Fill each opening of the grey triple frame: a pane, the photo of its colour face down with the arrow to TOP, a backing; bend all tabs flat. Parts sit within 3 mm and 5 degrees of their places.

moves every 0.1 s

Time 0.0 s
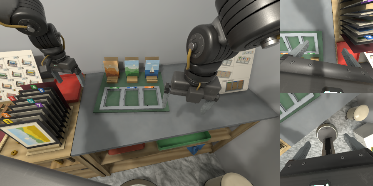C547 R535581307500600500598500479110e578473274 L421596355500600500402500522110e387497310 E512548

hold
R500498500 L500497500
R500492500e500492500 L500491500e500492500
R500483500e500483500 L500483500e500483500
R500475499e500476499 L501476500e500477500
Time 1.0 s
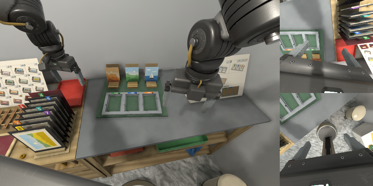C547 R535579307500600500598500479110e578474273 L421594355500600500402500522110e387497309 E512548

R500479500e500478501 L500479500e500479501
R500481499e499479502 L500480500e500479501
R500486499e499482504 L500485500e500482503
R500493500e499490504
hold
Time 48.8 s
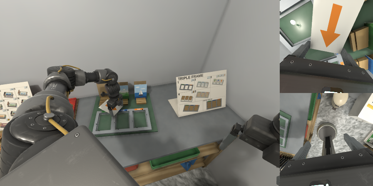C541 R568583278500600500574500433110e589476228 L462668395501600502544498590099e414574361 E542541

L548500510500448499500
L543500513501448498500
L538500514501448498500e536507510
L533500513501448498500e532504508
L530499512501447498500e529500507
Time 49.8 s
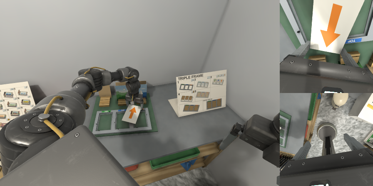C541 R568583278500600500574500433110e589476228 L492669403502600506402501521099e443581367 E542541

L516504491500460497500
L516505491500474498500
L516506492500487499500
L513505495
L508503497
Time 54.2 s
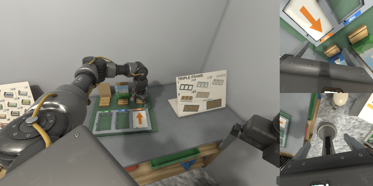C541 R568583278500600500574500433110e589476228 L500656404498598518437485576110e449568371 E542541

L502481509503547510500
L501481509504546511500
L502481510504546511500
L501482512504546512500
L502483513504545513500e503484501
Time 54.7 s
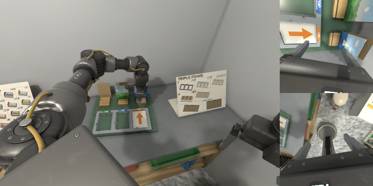C541 R568583278500600500574500433110e589476228 L501647409498597526514475596110e449561372 E542541

L502483515504545514500e505483501
L502484517504544515500e507484501
L502485522505544516500e507486502
L502486527507544517500e508487501
L502488533508541518500e511490500
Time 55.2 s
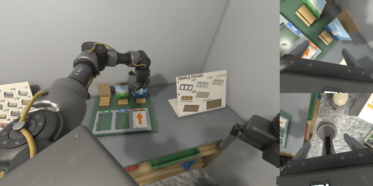C541 R568583278500600500574500433110e589476228 L502639419497593537582482554110e453553372 E542541

L502493538508536517500e514497501
L502495537508529514500
L501498529506521511500
L500498518504512507500
L501499509503506504500
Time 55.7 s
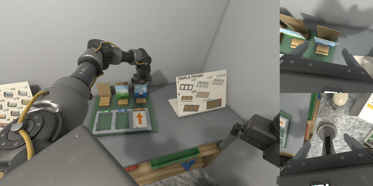C541 R568583278500600500574500433110e589476228 L503637434495588548599499511110e458552372 E542541

L500499504502503502500
hold
hold
hold
L499507504
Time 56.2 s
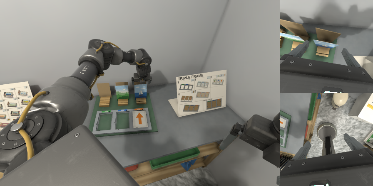C541 R568583278500600500574500433110e589476228 L503637436495587550600501509110e459552372 E542541

L498514508
L498518510
L499515510500500499500
L499513508
L499510506
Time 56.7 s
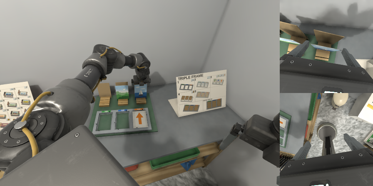C541 R568583278500600500574500433110e589476228 L502645440496587549600500509110e461557372 E542541

L500506503
hold
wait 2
L500500500500500500485
hold
hold
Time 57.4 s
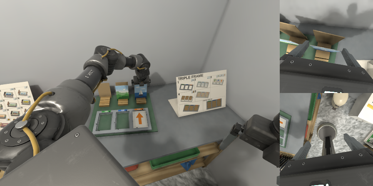C541 R568583278500600500574500433110e589476228 L502646441496587549600500509106e462558372 E542541

L500499499
hold
hold
L500499500500500500494
hold
L500500500
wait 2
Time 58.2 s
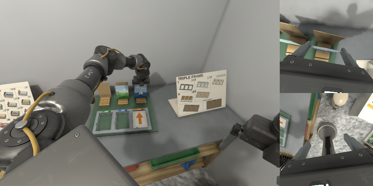C541 R568583278500600500574500433110e589476228 L502646441496587550600500509099e462558372 E542541

hold
L500497500
L500492500
L500486501
L500481501
L500482498506500501500
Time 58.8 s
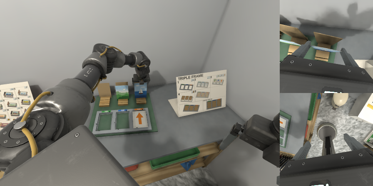C541 R568583278500600500574500433110e589476228 L502641441496587550600500509099e461555372 E542541

L500488491516500502500
L501496486525500503500
L501503483528500503500
L502510483527500502500
L503514486525500502500
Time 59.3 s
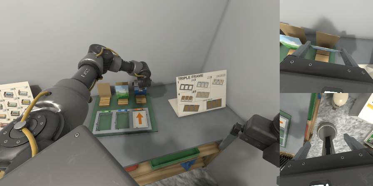C541 R568583278500600500574500433110e589476228 L503639435493562578600500509099e457558372 E542541

L503517483518500502500
L503518477507500501500
L503523469498500500500
L503532465493500499500e508518497
L502541465491500499500e510519496
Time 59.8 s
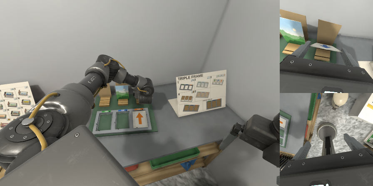C541 R568583278500600500574500433110e589476229 L504649423492552585600500509100e462569371 E542541

L502546470491500499500e508522495
L502548477491500499504e505521496
L501547483491500499500e506519495
L500539490493500499500
L500528494494500499500
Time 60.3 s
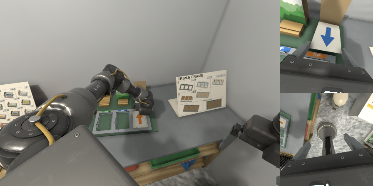C541 R568583278500600500574500433110e589476228 L505671412493562578600500509100e466579368 E542541

L500516497
L500506499498500500500
hold
L500500499499500500504
hold
L500500500
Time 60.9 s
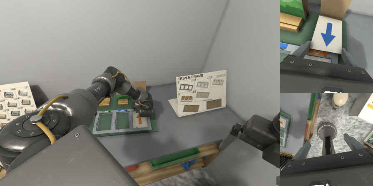C541 R568583278500600500574500433110e589476228 L505675411493564576600500509099e467581367 E542541

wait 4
L499501500
hold
hold
hold
L500500500499500500511
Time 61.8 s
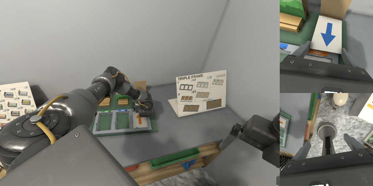C541 R568583278500600500574500433110e589476228 L504675411493564577600500509099e467581367 E542541

hold
hold
hold
hold
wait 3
L500500500499500500500
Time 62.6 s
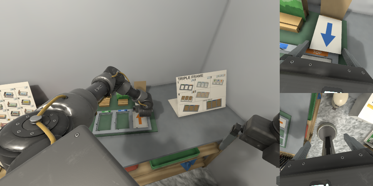C541 R568583278500600500574500433110e589476228 L505675411493565576600500509110e467580367 E542541

L500500500492500499500
L500499500483500498500
L500499501473499497500
L499500501466499497500
L500500501463500497500
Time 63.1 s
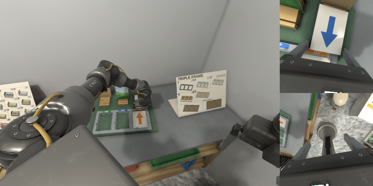C541 R568583278500600500574500433110e589476228 L504675412495589545600501509110e462574370 E542541

L500501501463500496500
L501502500467500496500
L501502499473500497500
L501501498483500498500
L501500498491500499500
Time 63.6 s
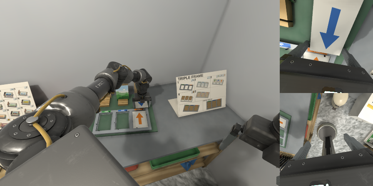C541 R568583278500600500574500433110e589476228 L504676412500600502600500509110e471575368 E542541

hold
L500500500499500500500
hold
L500500500
hold
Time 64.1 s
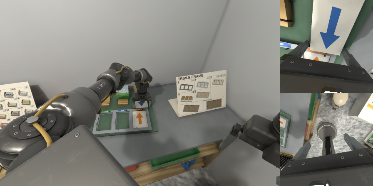C541 R568583278500600500574500433110e589476228 L504676412500600500600500509110e474576367 E542541

hold
L500499500500500500485
hold
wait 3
L500500500500500500494
hold
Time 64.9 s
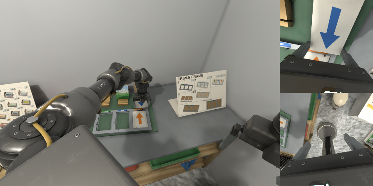C541 R568583278500600500574500433110e589476228 L504676412500600500600500509099e474576367 E542541

hold
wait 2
L500497498
L501490496
L503485491500495500500
L507484481500489500500
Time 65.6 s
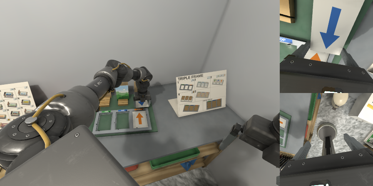C541 R568583278500600500574500433110e589476228 L505672409500600500599500513099e471573369 E542541

L509487476500479500500
L511491476500467500500
L509495481500458499500e489501501
L506498487500453499500
L501499494500450499500
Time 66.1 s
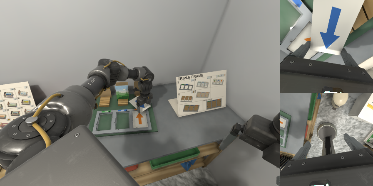C541 R568583278500600500574500433110e589476228 L509669400501600501571499570099e464572370 E542541

L497500498501449499500
L493500502501449499500
L489500503500449499500
L484500505500450498500
L480500506501450498500
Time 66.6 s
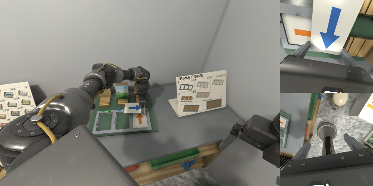C541 R568583278500600500574500433110e589476228 L504669402501600503491498600099e457576369 E542541

L475500506500450498500e476504499
L471500505500449498500e472502498
L467500502500449498500
L464501498500450497500
L460501495500450497500
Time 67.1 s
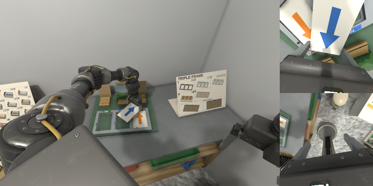C541 R568583278500600500574500433110e589476228 L488669403502600505418499557099e442578368 E542541

L458502491500450497500
L460502489500454497500
L465503487500462497500
L473504488499473498500
L482505489499485499500
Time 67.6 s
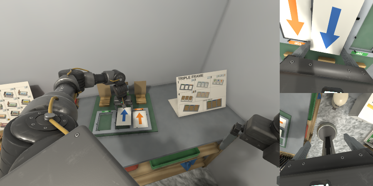C541 R568582278500600500574500433110e589476228 L471670398503600506400503495099e423579363 E542541

L489505491
L494504494500498500500
hold
hold
L500500500
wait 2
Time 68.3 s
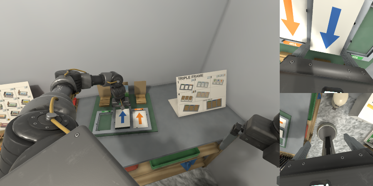C541 R568583278500600500574500433110e589476228 L469672396503600506400503492099e420579362 E542541

L500499500504500499500
L499499501508501497500
L499503501
L499507500e496499498
L499506498e500499500
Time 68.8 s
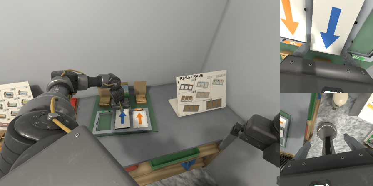C541 R568582278500600500574500433110e590476228 L469673396506599513400507493099e417579360 E542541

L498504496
L498504497500499504500
L499505498499499507500
L500505499498500506500
L501504499497500502500
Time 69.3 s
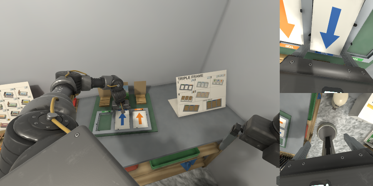C541 R568583278500600500574500433110e589476228 L468676395499599512400500492099e420581361 E542541

L501503499
L500501499499500500500
L500500499
hold
hold
L500500499500500500511
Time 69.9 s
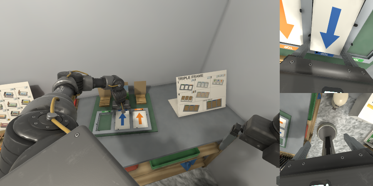C541 R568583278500600500574500433110e589476228 L468676395499600510400500492099e421581361 E542541

hold
hold
hold
hold
hold
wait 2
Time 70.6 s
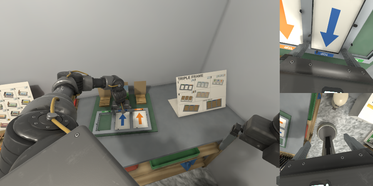C541 R568583278500600500574500433110e589476228 L468676395499600510400500492110e421581361 E542541

L500495500
L500487500
L500480501500505501500
L500477503501513502500
L500476505502525503500
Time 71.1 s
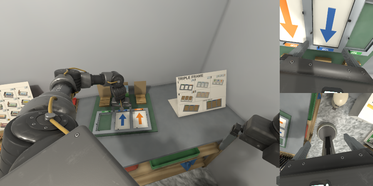C541 R568583278500600500574500433110e589476228 L468669395499599511400498504110e420578362 E542541

L499476507503536505500
L499476509503544506500
L500478510503546507500
L499479509503546508500
L499480509504546509500
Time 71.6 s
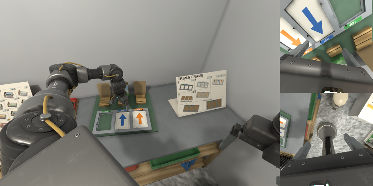C541 R568583278500600500574500433110e589476228 L468657400498598518431486571110e418572363 E542541

L499481509504546510500e499487502
L500482509503546510500
L499481511503546511500
L499481511503546512500
L499482512504546512500
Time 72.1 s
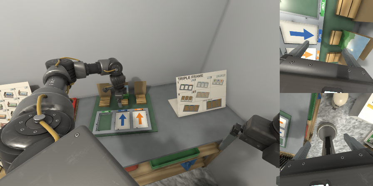C541 R568583278500600500574500433110e589476228 L467648405497597525506475597110e417567363 E542541

L499483513504545513500
L498483516504545514500
L498483518505545515500
L498485522506544516500
L498487527506543517500
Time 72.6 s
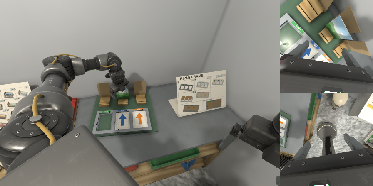C541 R568583278500600500574500433110e589476228 L466640414497593536577480561110e416563363 E542541

L498489534507541518500e505494503
L497492539508536517500e505495503
L497495536508528514500e504498502
L497497528507521511500e502499501
L498499518505513507500
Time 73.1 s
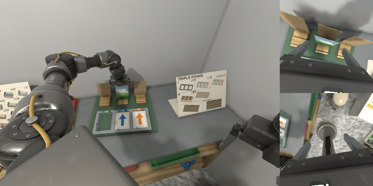C541 R568583278500600500574500433110e589476228 L465637430496588548599498513110e419562364 E542541

L499499509503507504500
L500499504
hold
L500500500500500500500
hold
hold
